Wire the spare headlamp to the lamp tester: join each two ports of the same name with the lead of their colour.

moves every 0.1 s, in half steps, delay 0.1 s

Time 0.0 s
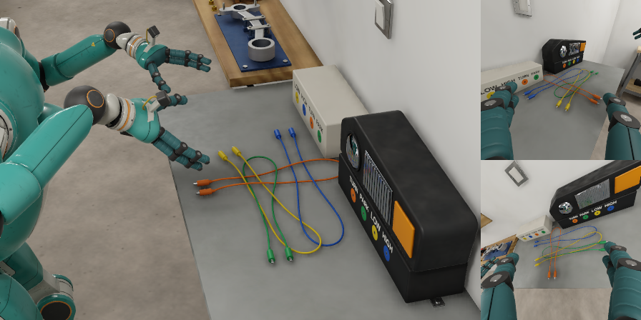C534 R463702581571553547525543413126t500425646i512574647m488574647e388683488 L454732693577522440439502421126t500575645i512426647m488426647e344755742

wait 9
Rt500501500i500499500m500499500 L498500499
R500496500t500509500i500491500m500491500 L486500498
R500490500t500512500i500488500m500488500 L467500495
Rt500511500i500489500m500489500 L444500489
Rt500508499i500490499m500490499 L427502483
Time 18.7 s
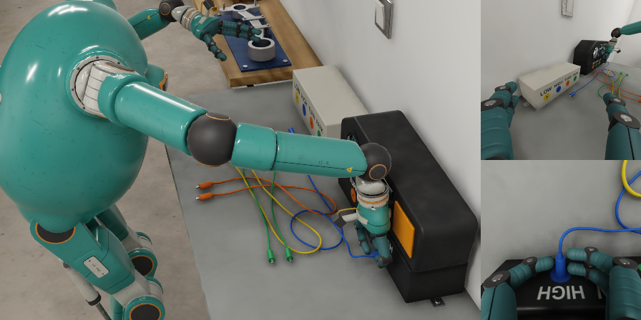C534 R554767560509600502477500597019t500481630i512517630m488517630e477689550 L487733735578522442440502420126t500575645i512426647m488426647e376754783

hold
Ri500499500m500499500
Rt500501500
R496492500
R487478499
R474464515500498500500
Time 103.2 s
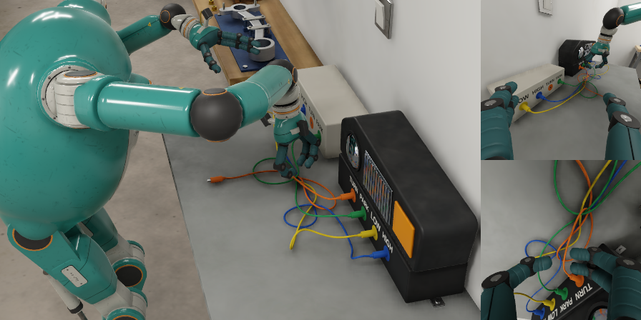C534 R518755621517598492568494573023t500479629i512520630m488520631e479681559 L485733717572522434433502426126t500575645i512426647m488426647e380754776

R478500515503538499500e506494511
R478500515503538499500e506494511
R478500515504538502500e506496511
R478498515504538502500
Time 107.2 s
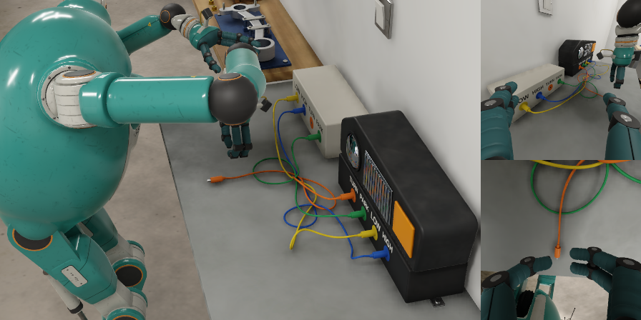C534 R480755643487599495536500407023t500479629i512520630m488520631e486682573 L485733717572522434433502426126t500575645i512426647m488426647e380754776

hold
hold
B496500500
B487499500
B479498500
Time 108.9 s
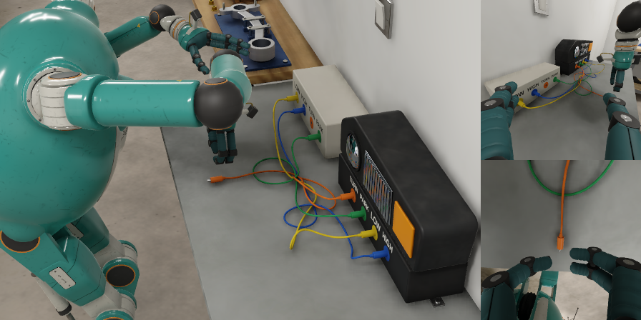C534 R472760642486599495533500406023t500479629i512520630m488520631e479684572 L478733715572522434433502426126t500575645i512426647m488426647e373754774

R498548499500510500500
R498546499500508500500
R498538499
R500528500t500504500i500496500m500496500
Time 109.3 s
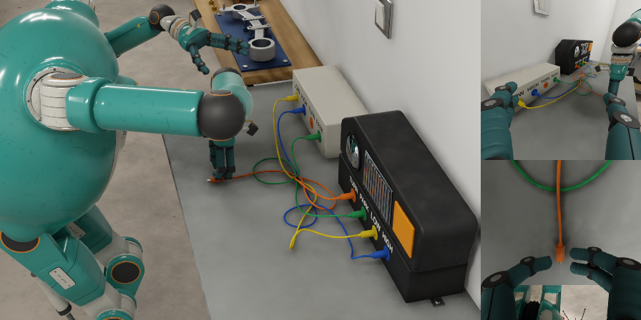C534 R472770641486599496527500404023t500479629i512520630m488520631e480690572 L478733715572522434433502426126t500575645i512426647m488426647e373754774

R500520500t500505500i500495500m500495500
R500512500t500505500i500495500m500495500
R500506500t500503500i500495500m500495500
Rt500503500i500495500m500495500
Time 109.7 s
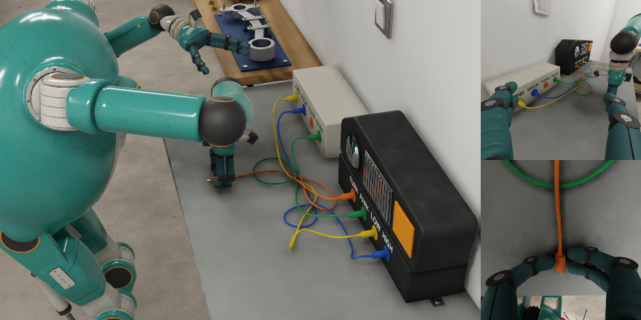C534 R472775641486599496526500404015t500484629i512516630m488516631e480693573 L478732715572522434433502426126t500575645i512426647m488426647e373754774

Ri500495500m500495500
Rt500498500i500495500m500495500
Rt500503497i500497498m500497498
Rt500514490i500490493m500490493
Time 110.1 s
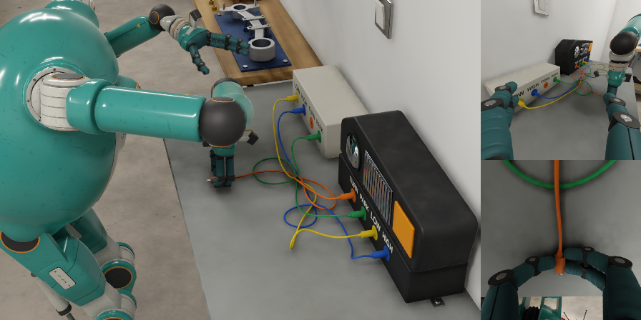C534 R472775641486599496526500404010t500485630i512512631m488511631e480694573 L478732715572522434433502426126t500575645i512426647m488426647e373754774

Rt500523484i500484489m500484489
Rt500523483i500483488m500482488
Rt500523483i500481488m500480487
Ri500480487
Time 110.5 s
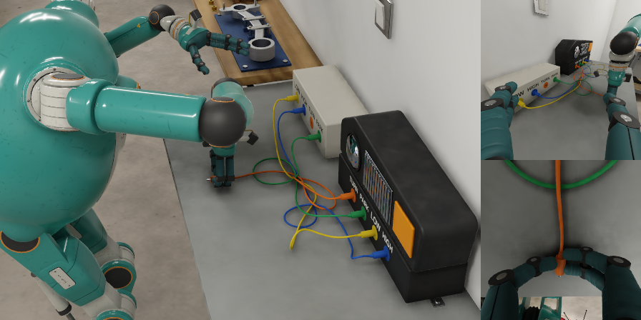C534 R472775641486599496526500404005t500488628i512510629m488510630e480694573 L478733715572522434433502426126t500575645i512426647m488426647e373754774

Rt500523482m500479487
hold
hold
hold
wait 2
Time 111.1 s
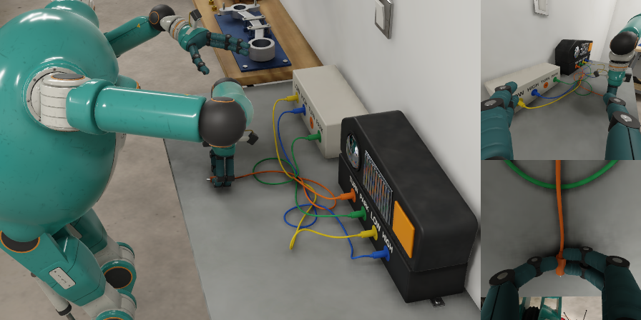C534 R472775641486599496526500404005t500488629i512510630m488510630e480694573 L478732715572522434433502426126t500575645i512426647m488426647e373754774

Rt500523481i500479486m500478486
hold
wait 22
R500492500
R500484500
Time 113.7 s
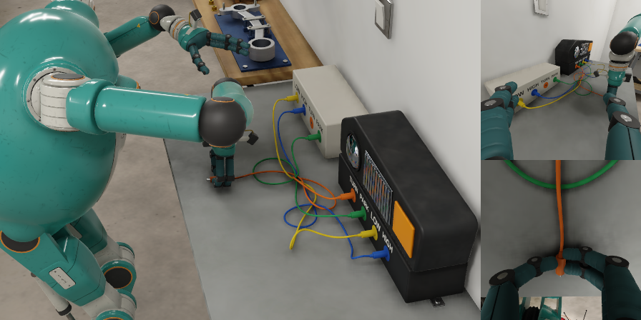C534 R472775641486599496526500404005t500488629i512510631m488510631e480694573 L478733715572522434433502426126t500575645i512426647m488426647e373754774

R505474504
R507466509500496500500
R510464511501482498500e503472514
R511466514501470498500
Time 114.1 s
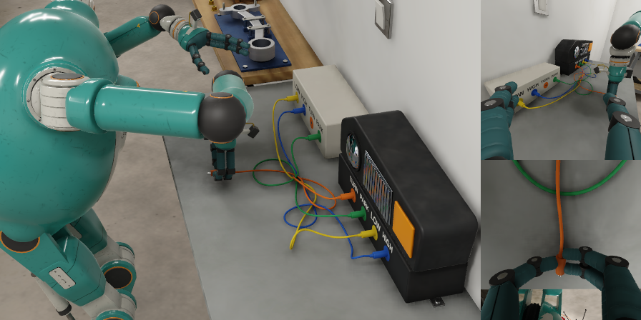C534 R473770642486599496528500404005t500488629i512510631m488510631e480691573 L478732715572522434433502426126t500575645i512426647m488426647e373754774

R511472514501464498500
R509480510501464498500
R509484508502464496500
R509486510502462496500
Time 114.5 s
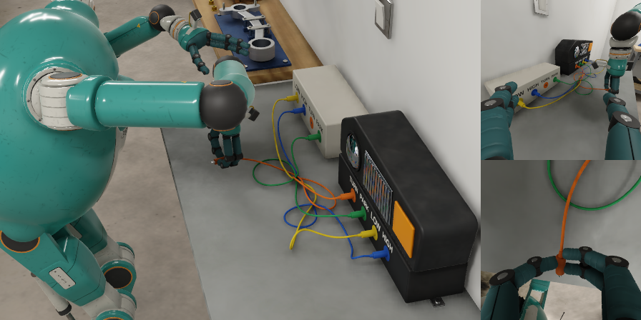C534 R475764645489599494551500414005t500488629i512510631m488510631e481686576 L478733716572522434433502426126t500575645i512426647m488426647e373754774

R508486512500462496500
R510486513500462496500
R511488514499464497500
R511490514499464497500
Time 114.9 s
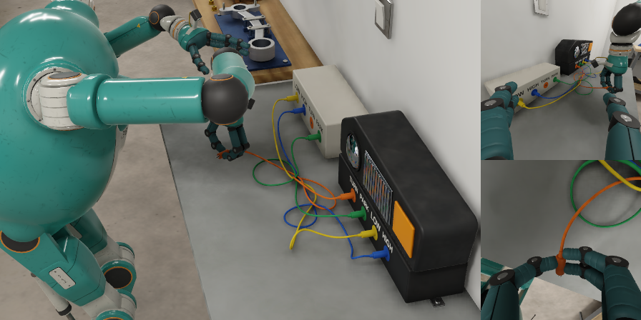C534 R477760647494599492573499432005t500488629i512510631m488510631e481685580 L478732716572522434433502426126t500575645i512426647m488426647e373754774

R511492514499462497500
R511492514500462496500
R511492516500464496500
R511494516499464497500e502490516
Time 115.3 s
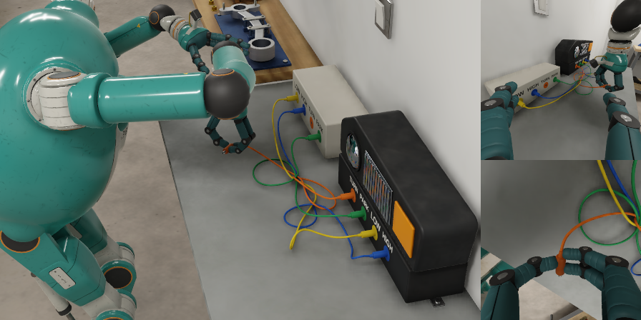C534 R479759650498599490588497452005t500488629i512510631m488510631e482684583 L478733715572522434433502426126t500575645i512426647m488426647e373754774

R511496516499464497500
R511496516499462497500
R512498516499462497500
R513496515499464497500
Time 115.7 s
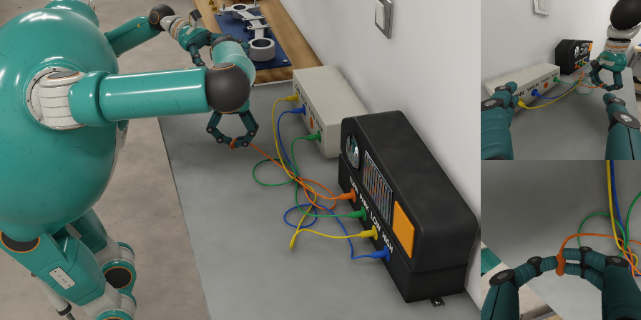C534 R482758654504599490598494483005t500488629i512510631m488510631e482683587 L478733715572522434433502426126t500575645i512426647m488426647e373754774

R513498515498464499500
R512498516496462498500
R512498516497462497500
R512498516499462497500
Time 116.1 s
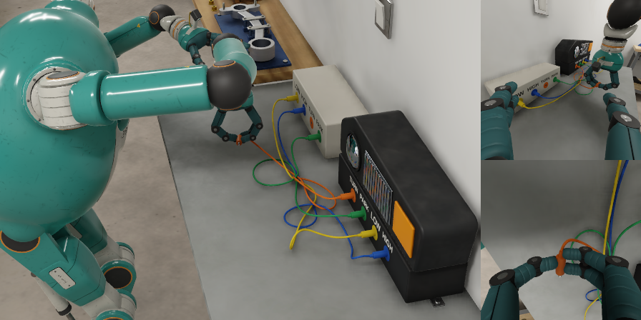C534 R485757657508599490599493511005t500488629i512510631m488510631e483683590 L478733715572522434433502426126t500575645i512426647m488426647e373754774

R511500516498464499500
R513500515498464499500e501494513
R513498515496462498500
R513498515496462498500
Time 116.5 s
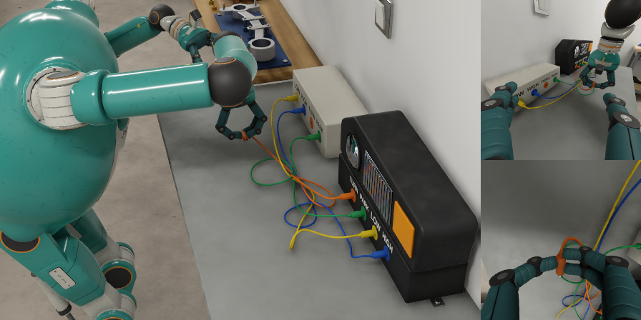C534 R488757661512599491592492539005t500488629i512510631m488510631e483683593 L478733715572522434433502426126t500575645i512426647m488426647e373754774

R513500515498464499500
R513500515497464501500
R513500515497462501500
R512500516498462499500
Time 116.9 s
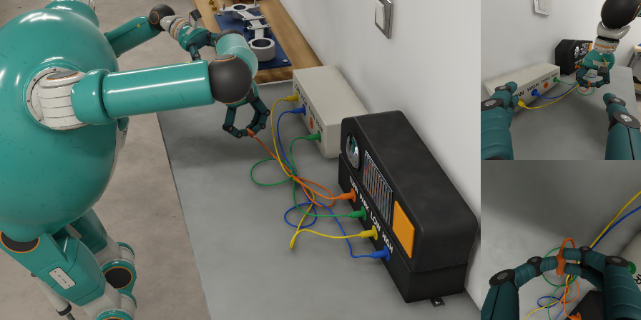C534 R491757664515599493577493563005t500488629i512510631m488510631e483683595 L478732715572522434433502426126t500575645i512426647m488426647e373754774

R512502516498464499500
R513500515497464501500
R513500515497462501500
R513502515497462501500
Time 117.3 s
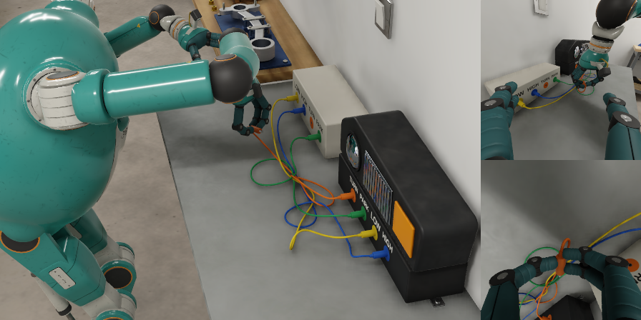C534 R494757668516599495556495583005t500488629i512509631m488510631e484684597 L478732715572522434433502426126t500575645i512426647m488426647e373754774

R513502515497464501500e500498511
R514502513497464501500
R513502515497462501500
R513502515497462503500
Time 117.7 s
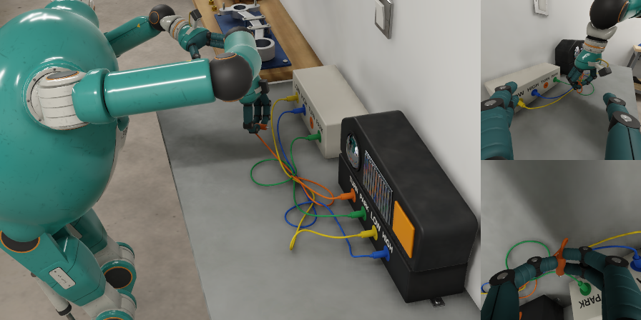C534 R497757671516599498531497595005t500488629i512509631m488510631e483684599 L478732715572522434433502426126t500575645i512426647m488426647e373754774

R513502515497464503500
R516502514499464502500
R516504514499462502500
R518504514499462502500
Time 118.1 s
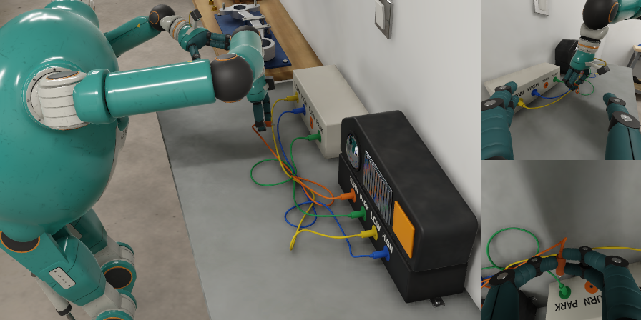C534 R500758674515599501503499600005t500488629i512509631m488510631e484686601 L478733716572522434433502426126t500575645i512426647m488426647e373754774

R522508520499464502500
R525510524499468502500
R517506516499482502500
R507502505
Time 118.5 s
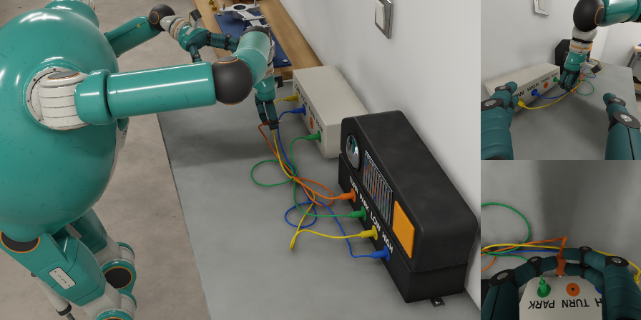C534 R505759678512599503476500597005t500488629i512509631m488510631e484689604 L478733715572522434433502426126t500575645i512426647m488426647e373754774

hold
hold
hold
hold
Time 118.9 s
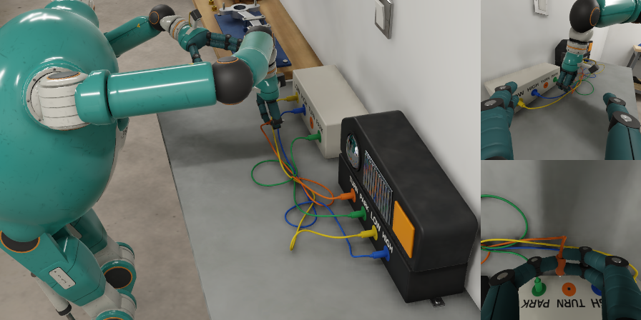C534 R506760679512599504474500596005t500488629i512509631m488510631e484689605 L478732715572522434433502426126t500575645i512426647m488426647e373754774

R531518520e497510531
R558536538e495526561
R555536535
R535528520
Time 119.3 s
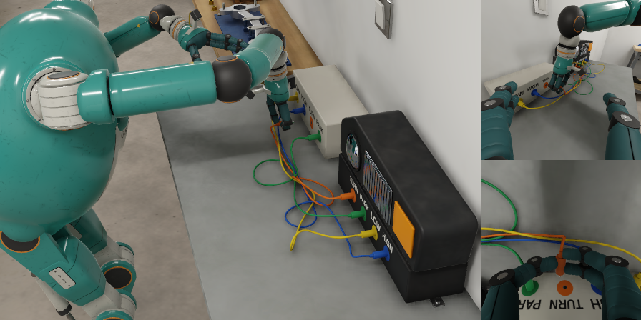C534 R514765684511599503474500596005t500488629i512509631m488510631e483692611 L478733715572522435433501426126t500575645i512426647m488426647e373754774

R518512508
hold
hold
hold
hold
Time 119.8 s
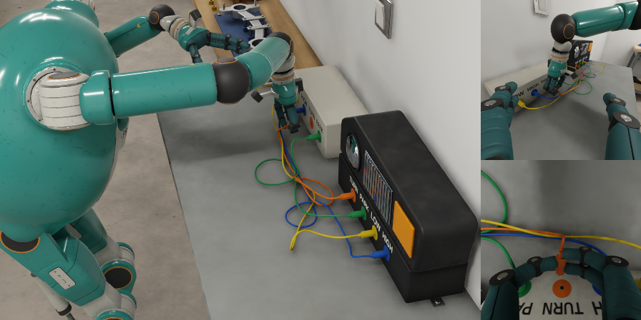C534 R517767686512599504474500596005t500488629i512509631m488510631e482695616 L478732715572522434433502426126t500575645i512426647m488426647e373754774

hold
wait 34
R511500505500494500500
R522500510497492501500
R525500509497494501500
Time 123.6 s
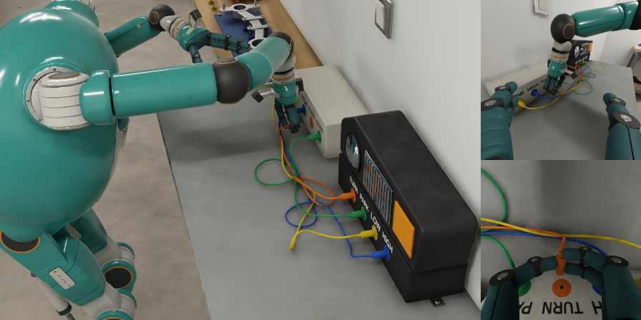C534 R518767686512599504472500596005t500488629i512509631m488510631e482695617 L477732715572522434433502426126t500575645i512426647m488426647e373754774

R524500506500498500500
R520500504
R516500503
R514500504
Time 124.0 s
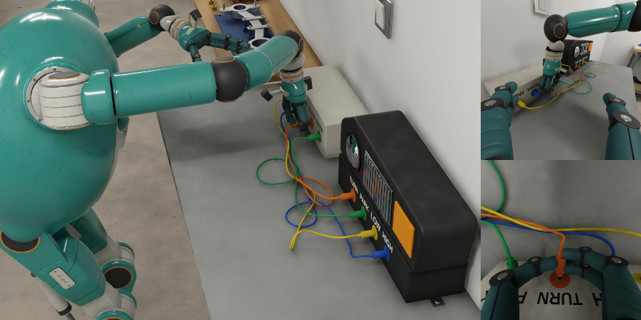C534 R523767688511599503470500595005t500488629i512509631m488510631e481697621 L478732715572522434433502426126t500575645i512426647m488426647e373754774

R515500505
R518498504
R520498504
R524498504
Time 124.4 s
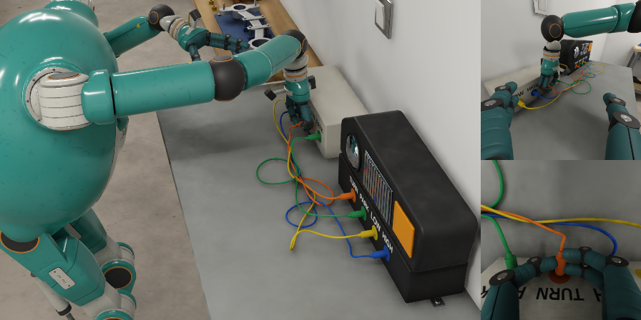C534 R525767688511599503470500595005t500488629i512509631m488510631e480698624 L477732715572522434433502426126t500575645i512426647m488426647e373754774

R524500504
hold
hold
R513500501
